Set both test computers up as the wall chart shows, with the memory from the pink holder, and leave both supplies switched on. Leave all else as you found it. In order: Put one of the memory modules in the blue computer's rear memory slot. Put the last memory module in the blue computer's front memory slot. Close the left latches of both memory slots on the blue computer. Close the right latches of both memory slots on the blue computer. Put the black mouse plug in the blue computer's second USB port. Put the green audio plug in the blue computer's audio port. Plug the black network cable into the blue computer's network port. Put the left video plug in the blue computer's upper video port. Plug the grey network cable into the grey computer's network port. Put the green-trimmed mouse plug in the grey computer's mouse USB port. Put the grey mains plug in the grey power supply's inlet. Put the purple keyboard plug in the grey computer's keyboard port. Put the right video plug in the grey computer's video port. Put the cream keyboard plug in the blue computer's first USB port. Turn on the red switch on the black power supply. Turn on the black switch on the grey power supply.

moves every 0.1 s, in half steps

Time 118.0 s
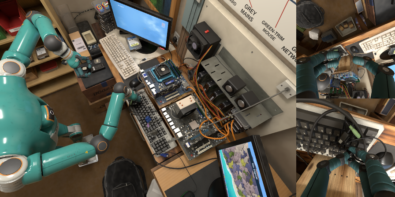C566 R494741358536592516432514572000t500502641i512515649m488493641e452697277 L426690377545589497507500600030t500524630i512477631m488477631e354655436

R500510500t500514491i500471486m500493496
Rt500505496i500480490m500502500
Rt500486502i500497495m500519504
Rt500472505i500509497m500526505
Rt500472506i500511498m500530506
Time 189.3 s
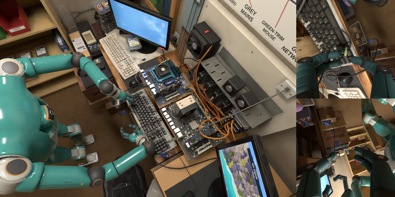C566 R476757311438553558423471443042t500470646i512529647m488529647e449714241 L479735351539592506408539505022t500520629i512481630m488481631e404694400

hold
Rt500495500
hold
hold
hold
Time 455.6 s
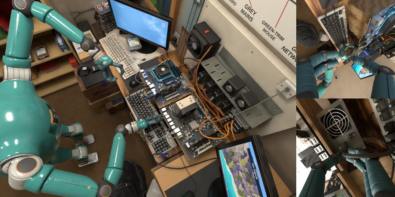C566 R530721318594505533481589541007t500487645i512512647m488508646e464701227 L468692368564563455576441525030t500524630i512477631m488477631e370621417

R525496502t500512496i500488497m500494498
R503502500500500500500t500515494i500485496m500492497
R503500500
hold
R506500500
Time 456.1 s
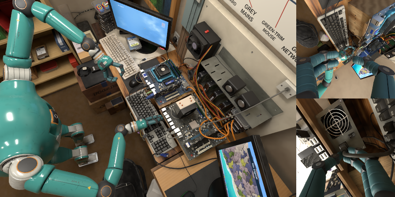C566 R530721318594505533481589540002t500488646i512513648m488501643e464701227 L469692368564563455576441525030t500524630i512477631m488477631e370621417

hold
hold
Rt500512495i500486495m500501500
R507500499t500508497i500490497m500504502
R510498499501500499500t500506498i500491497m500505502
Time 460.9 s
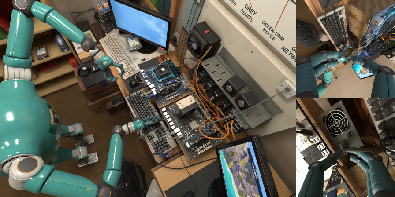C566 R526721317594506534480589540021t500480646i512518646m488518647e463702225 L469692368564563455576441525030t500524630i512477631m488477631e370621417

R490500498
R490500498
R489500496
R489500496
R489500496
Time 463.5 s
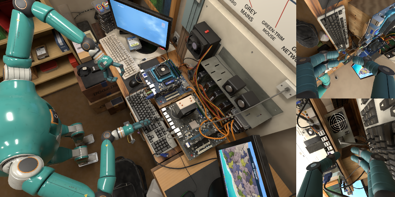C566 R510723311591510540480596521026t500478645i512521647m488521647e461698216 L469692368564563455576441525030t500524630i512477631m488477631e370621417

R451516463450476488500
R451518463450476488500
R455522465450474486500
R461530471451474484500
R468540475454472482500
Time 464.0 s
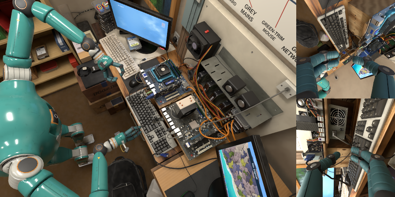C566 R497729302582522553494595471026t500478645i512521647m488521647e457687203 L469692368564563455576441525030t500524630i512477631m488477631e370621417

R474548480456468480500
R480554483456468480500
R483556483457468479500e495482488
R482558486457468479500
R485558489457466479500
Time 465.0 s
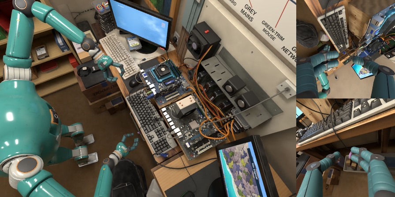C566 R490764297553543573562538432026t500478645i512521647m488521647e456686201 L469692368564563455577441525030t500524630i512477631m488477631e370621417

R511560506474470480500
R508544506481478485500
R505528503489488491500
R504512502495494497500
hold
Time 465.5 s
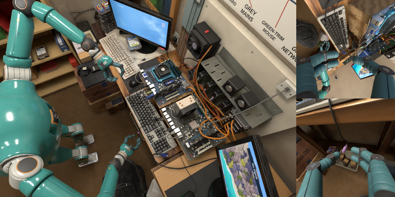C566 R491774299545549574577520440026t500478645i512521647m488521647e458690206 L469692368564563455577441525030t500524630i512477631m488477631e370621417

hold
hold
R502502506
R505506512
R510508520
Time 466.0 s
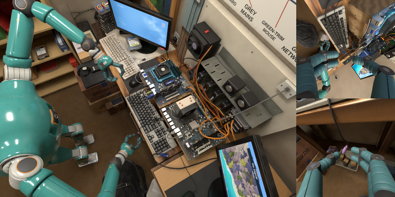C566 R492775300545549574577520440026t500478645i512521647m488521647e458691207 L469692368564563455576441525030t500524630i512477631m488477631e370621417

R513512526e512512529
R513514526501502499500e512512529
R514512525
R513512521
R510510518
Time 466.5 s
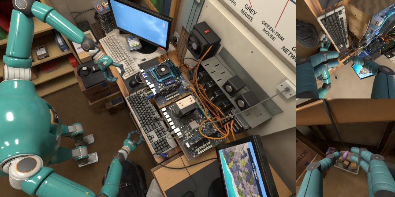C566 R496779307546548574577520439026t500478645i512521647m488521647e461694214 L469692368564563455576441525030t500524630i512477631m488477631e370621417

R506508510
R505504506
R501502504
hold
R500500500
Rt500504500i500496500m500495500
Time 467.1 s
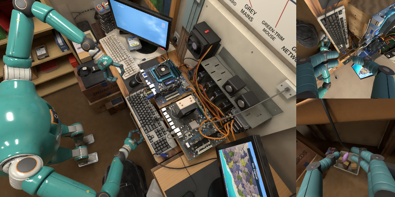C566 R497780308546548574577520439026t500478645i512521647m488521647e462695216 L469692368564563455576441525030t500524630i512477631m488477631e370621417

Ri500495500
Rt500505500i500495500m500495500
Rt500504500i500495500m500494500
Rt500504500i500495500m500494500
Rt500504500i500495500m500494500
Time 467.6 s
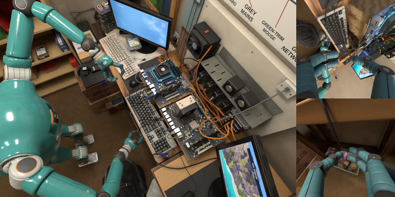C566 R497780308546548574577520439012t500485645i512514647m488513647e462696216 L469692368564563455576441525030t500524630i512477631m488477631e370621417

Rt500504500i500495500m500494500
Rt500504500i500495500m500494500
Rt500499500i500495500m500499499
Ri500494500
Rt500500499i500494499m500500499
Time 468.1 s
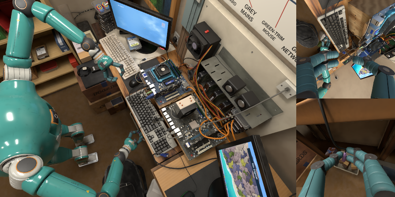C566 R497780308546548574577520439007t500485646i512508647m488509647e462696216 L469692368564563455576441525030t500524630i512477631m488477631e370621417

Ri500494500
Ri500494500
Ri500499500
Rt500516493i500488493m500488495
Rt500526487i500481489m500480491
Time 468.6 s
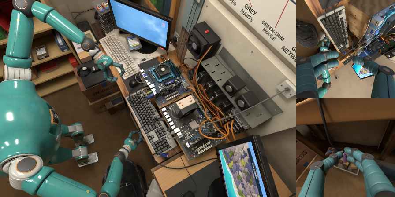C566 R497780308546548574577520439003t500486645i512503647m488509647e462695216 L469692368564563455576441525030t500524630i512477631m488477631e370621417

Rt500520490i500486492m500484493
hold
hold
hold
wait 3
R497498497
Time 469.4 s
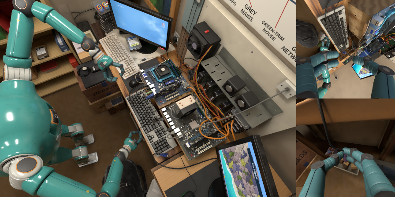C566 R497779308546548574577520439000t500488645i512500645m488509647e462695216 L469692368564563455576441525030t500524630i512477631m488477631e370621417

R491496492
R483494483
R477494477
R473492476
R472490477
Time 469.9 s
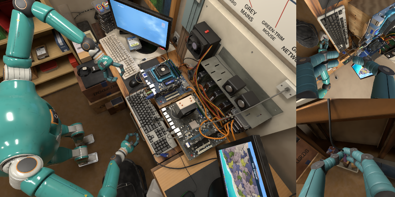C566 R491778303546548574577520439000t500488645i512500645m488509647e460693211 L469692368564563455576441525030t500524630i512477631m488477631e370621417

R479492479
R485496486
R492498494
hold
R500500500
hold
R500498500501500501500
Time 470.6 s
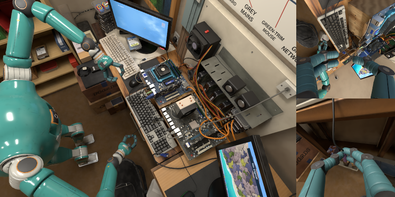C566 R488777301546548574577520439000t500488645i512500645m488509647e459692208 L469692368564563455576441525030t500524630i512477631m488477631e370621417

R499492499502502506500
R499484496505506514500
R498468491511514525500
R495456488515518535500
R494446487517522544500
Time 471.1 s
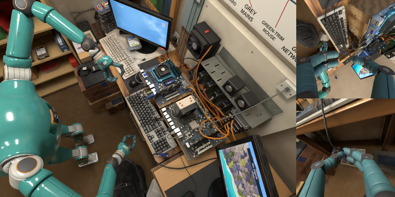C566 R488771299545550574568535436000t500488644i512500645m488509647e457687203 L469692368564563455576441525030t500524630i512477631m488477631e370621417

R494438487520526549500
R494432490521530551500
R495434491521530551500
R496434493521530551500
R499434496519532552500
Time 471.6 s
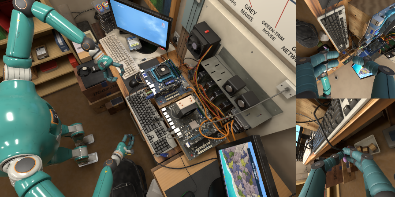C566 R486752296539556573519573434000t500488644i512500645m488509647e452673196 L469692368564563455576441525030t500524630i512477631m488477631e370621417

R500434497518532551500
R501436499518532551500
R506438500518532551500t500520490i500488494m500482492
R510438502515532551500
R512442505514532549500t500522488i500486492m500481490
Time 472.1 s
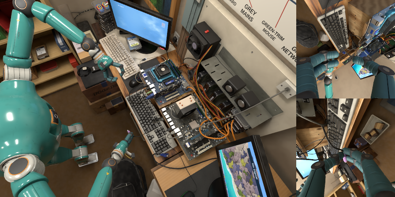C566 R487735296533560572463579451000t500488644i512500645m488509647e449657194 L469692368564563455576441525030t500524630i512477631m488477631e370621417

R515446508514532546500t500526485i500483490m500477488
R518448511514532546500
R521448511513532548500
R518458508509528537500t500522488i500486492m500480490e498430537
R517472507506520524500t500519490i500489494m500482492e497462521
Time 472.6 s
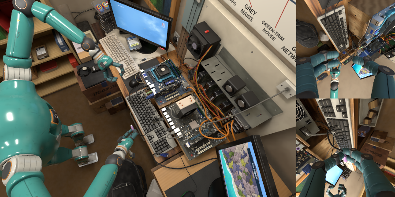C566 R491721298528564571423560477000t500489644i512499644m488509647e448639202 L469692368564563455576441525030t500524630i512477631m488477631e370621417

R514484504503514516500t500518491m500483492e500490506
R512484505503514516500i500490495m500484493e499504496
R508484506505512517500e499514490
R507488505505510514500e499516487
R510484505506512516500e501516492
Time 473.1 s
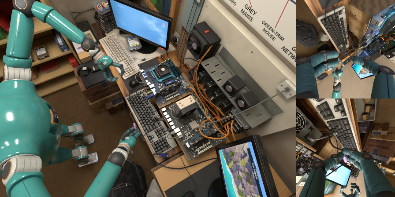C566 R494717299527565571414549488000t500489644i512499644m488509647e448640201 L469692368563563455577441525030t500524630i512477631m488477631e370621417

R519478510507522529500e506516498
R532470518509532543500e514520507
R537466524510538547500e517510517
R537468524511540549500e518498527
R535472522510540547500t500514494i500492496m500486494
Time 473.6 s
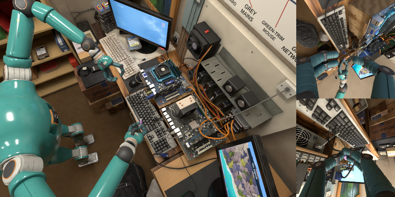C566 R502709304522568569403512519000t500490644i512499645m488509647e452643204 L469692368564563455577441525030t500524630i512477631m488477631e370621417

R534476523508540549500t500510496i500495498m500489496
R531482523507540547500t500506498i500498499m500492497
R528486523507540547500t500503499i500499500m500494498
R526488523506540546500
R526492523506540546500t500504498e518504532
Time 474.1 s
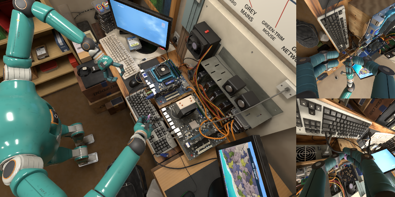C566 R510704310516572567422468554000t500488645i512501646m488509647e457641214 L469692368564563455577441525030t500524630i512477631m488477631e370621417

R528492523506540543500e521512532
R531496523505536539500e520512535
R530498522502530533500e519514534
R526502517503524527500
R519502513502518517500
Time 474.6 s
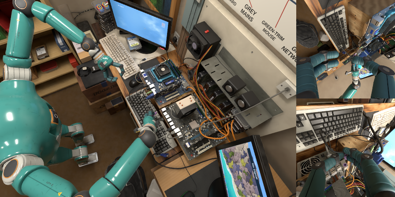C566 R517703316511574566458444571000t500488645i512501646m488509647e462644223 L469692368564563455576441525030t500524630i512477631m488477631e370621417

R512502508501510510500
R508500503501504504500
hold
R500500500
hold
hold
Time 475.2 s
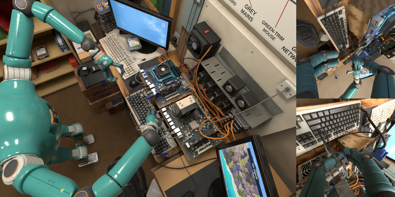C566 R519704317511574566464441572000t500488645i512501646m488509647e463645225 L469692368564563455576441525030t500524630i512477631m488477631e370621417

R500500500500504497500
R501500501503510495500
R501500501506514489500
R501500501508518485500
R500500503510520484500
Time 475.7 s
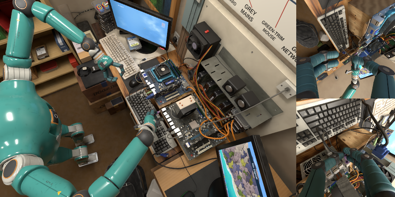C566 R520704318521571567466441574000t500488645i512501646m488509647e461642223 L469692368564563455576441525030t500524630i512477631m488477631e370621417

R501502504510520484500
R501502504508518488500
R500500503505512490500e489466518
R500498500502506496500
hold
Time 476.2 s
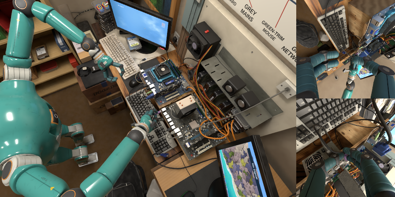C566 R520703319539563567470440574000t500488645i512501646m488509647e458634225 L469692368564563455576441525030t500524630i512477631m488477631e370621417

hold
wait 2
R501500501
R504500504500502500500
R507500505
R510500505e506514498
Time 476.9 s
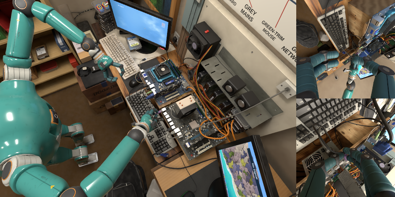C566 R521703319540563566471440575000t500488645i512501646m488509647e458633226 L469692368564563455576441525030t500524630i512477631m488477631e370621417

R510500505
R511500504
R510500505
R511500506
R500500500
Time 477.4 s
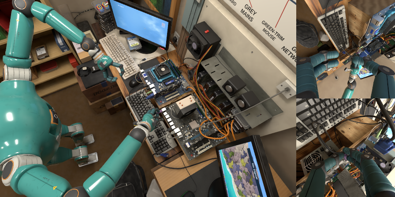C566 R523703320540564566471440575000t500488645i512501646m488509647e460637226 L468692368564563455576441525030t500524630i512477631m488477631e370621417

hold
hold
hold
hold
hold
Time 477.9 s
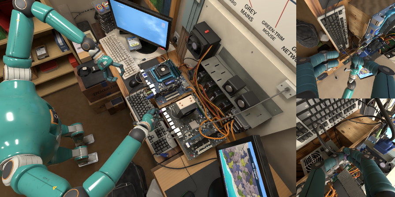C566 R523703320540563566471440575000t500488645i512501646m488509647e459636226 L469692368564563455576441525030t500524630i512477631m488477631e370621417

hold
hold
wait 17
R505502503
R508502506
R511500506
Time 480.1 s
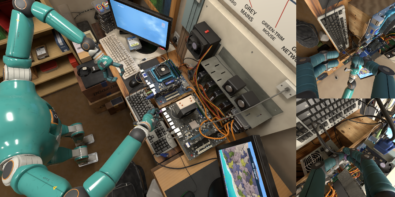C566 R523703320540564566471440575000t500488645i512501646m488509647e459636226 L469692368564563455576441525030t500524630i512477631m488477631e370621417

R514502509501500499500
R515502511
R501502501500500500500
hold
Rt500508497i500497498m500493497
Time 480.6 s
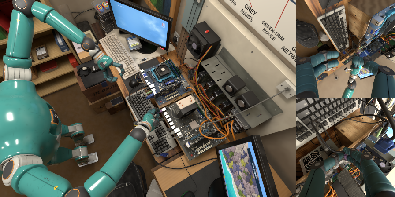C566 R523703320540563566471440575000t500487645i512500646m488509647e460637226 L469692368564563455576441525030t500524630i512477631m488477631e370621417

hold
Rt500510497i500496498m500492497
hold
R499500501500500500500t500511496i500495497m500490496
R497500500
R496498498t500512495i500493497m500489496
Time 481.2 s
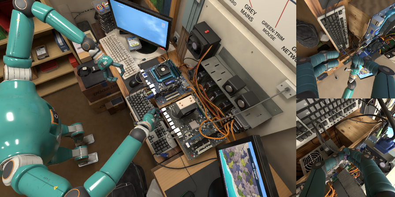C566 R523703320540563566471440575000t500488645i512500646m488509647e459636226 L469692368563563455577441525030t500524630i512477631m488477631e370621417

hold
Rt500514494i500492496m500487495
Rt500515493
Ri500491495m500486494
Rt500511495i500494497m500489496
Rt500507497i500497498m500492497
Rt500505498i500499499m500494498
Rt500505498i500499499m500494498
Rt500500499i500506500m500500499
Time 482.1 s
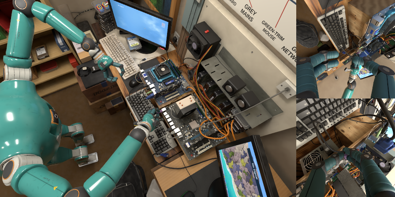C566 R523703320540563566471440575000t500488646i512501646m488509647e459636226 L469692368564563455577441525030t500524630i512477631m488477631e370621417

Rt500493500i500516501m500509500
Rt500489500i500521500m500513499
R499500499t500490500i500518500m500513499
Ri500510500m500508500
hold
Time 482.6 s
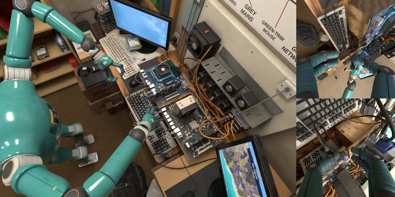C566 R523703320540563566471440575027t500477645i512521646m488521646e459636225 L469692368564563455576441525030t500524630i512477631m488477631e370621417

Rm500501500
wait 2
R499500499t500498500i500503500m500502500 L496504493501506499500
R495500497 L491510484504514496500
R488496492i500502500e494496487 L485522471507526493500e506534522
R482492486e490494480 L480528459512536489500e511550530
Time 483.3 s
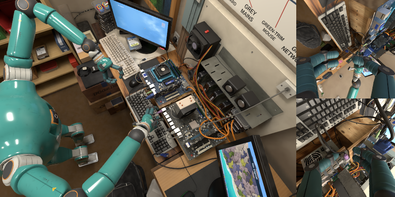C566 R522703319540563566471440575034t500474645i512525647m488525646e458636224 L467695365560563451577438515030t500524630i512477631m488477631e370624419

R479488479e485492471 L476536449515544487500e517558531
R475482472499500499500t500499500i500501500m500501500e481490463 L472538442516552485500
R465484467492502494500e475484463 L468540443517554483500
R458488465482502489500e474484464 L468534446515554481500
R448504466471504483500e481496469 L467532454514550480500
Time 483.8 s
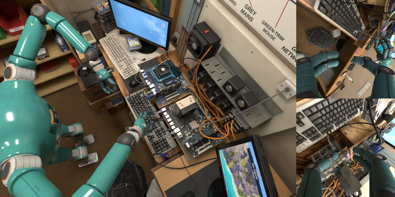C566 R513699311544566562469447579035t500473645i512526647m488525647e453632215 L459705349542564436563428470030t500524630i512477631m488477631e377638425

R444512470466504477500e490504477 L470526460511548477500
R446524473462506475500e503512492 L468526464510550472500
R452536476462506475500e516520510 L468524470510548469500
R459548480465506478500e525522526 L468522475509548468500
R467552487468504482500 L469518480509546465500
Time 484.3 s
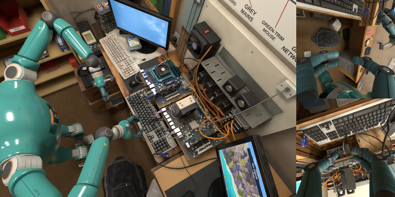C566 R500707303561571535466483593036t500473645i512526647m488526647e454636214 L449712340527562427521422441030t500524630i512477631m488477631e380649428

R474556491472504487500 L471518488509544462500
R478558493475504490500 L473516494511542461500
R482556495479502492500 L474516501511540458500
R483548496482502492500 L476516506511540458500
R487536498485502495500 L478516514513538457500
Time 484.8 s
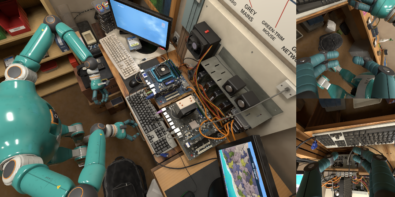C566 R494721301569570520468505594036t500473645i512526647m488526647e462640229 L442716339521561424472429435030t500524630i512477631m488477631e377657431

R493524498490502498500e510504529 L479516521515536457500
R496512498496500498500e503498516 L481516527517534456500
L484518533517532456500
R500500500 L483520541521530455500
L481520548524528455500
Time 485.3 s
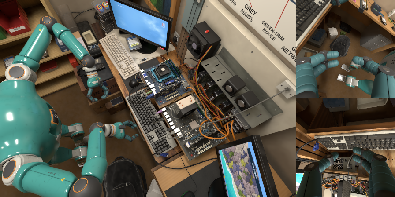C566 R493725301571569515468512594036t500473645i512526647m488526647e463640233 L437721347524564427424465444030t500524630i512477631m488477631e368661435

L482520556527528458500
L483522563531528459500
L482522570534526460500
L480520574536524463500
L478520581542524466500
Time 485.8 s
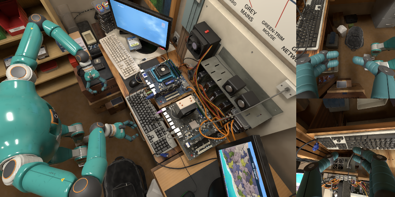C566 R493725301570569515468512594036t500473645i512526647m488526647e463640233 L432727365534573441408513463030t500524630i512477631m488477631e352660437

L475520586544524469500
L470518590546524473500
L469514592548522479500
L466510594549522483500
L463506594550522488500
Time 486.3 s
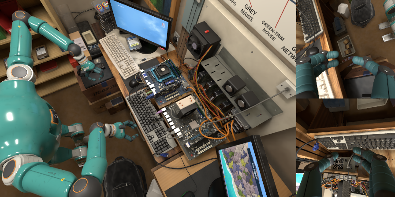C566 R493725301570569515468512594036t500473645i512526647m488526647e463640233 L425732391543584467411545497030t500524630i512477631m488477631e335654435

L459502595554522492500
L456498595555522496500e447486480
L455492591554524500500
L456486587552522505500
L454480586553522509500
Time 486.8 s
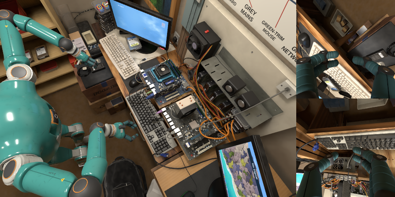C566 R493725301570569515468512594036t500473645i512526647m488526647e463640233 L413731418543590503416538539030t500524630i512477631m488477631e320649429

L455474582552522513500
L459474571546518513500
L465480560539514511500e473494484
L473484545531512508500
L483490529521508506500
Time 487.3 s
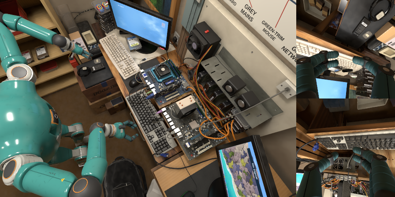C566 R493725301570569515468512594036t500473645i512526647m488526647e463640233 L402725437537587533422510562030t500524630i512477631m488477631e312646424

L491496514
L498498504
hold
hold
hold
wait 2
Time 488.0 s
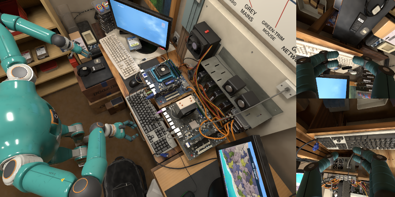C566 R493725301570569515468512594036t500473645i512526647m488526647e463640233 L401724439537586536423506564030t500524630i512477631m488477631e311645423

L501502499
hold
L500500500501500501500
hold
hold
